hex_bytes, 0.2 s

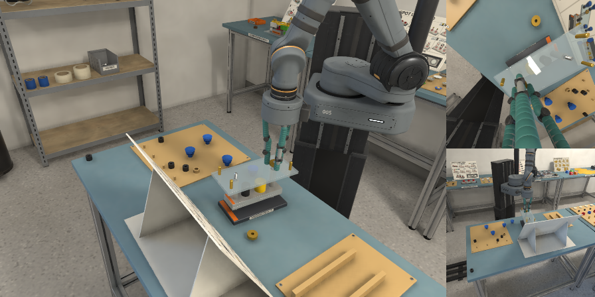R 154 545 796, -1 100 0, -77 0 -63, 27. Base. Camera 678, 1 54 84, 100 -2 0

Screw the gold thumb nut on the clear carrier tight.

8008008008047F5D78DA3800800800
